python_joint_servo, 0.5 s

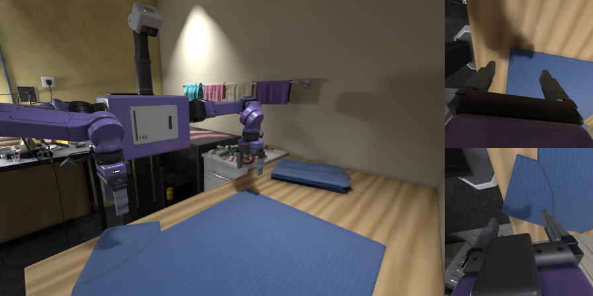R joints 129 75 49 142 -57 -97 3, 340 -238 932, 0 0 -100, 100 1 0, 94. L joints 106 69 72 124 -55 -101 -4, 427 252 931, 0 0 -100, 100 0 0, 94. Torso joints 729. Base. Camera 915 -375 1230, -69 67 -26, 69 72 1
right.servo_j([2.259, 1.314, 0.862, 2.485, -0.992, -1.697, 0.047])
right.gripper.move(0.094)
left.servo_j([1.854, 1.196, 1.257, 2.160, -0.968, -1.770, -0.074])
left.gripper.move(0.094)
torso.move(0.729)
base.move(0.000, 0.000, 0.000)

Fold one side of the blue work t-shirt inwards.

right.servo_j([2.173, 1.418, 0.770, 2.516, -1.198, -1.647, -0.007])
right.gripper.move(0.042)
left.servo_j([1.770, 1.179, 1.207, 2.146, -1.111, -1.656, -0.110])
left.gripper.move(0.042)
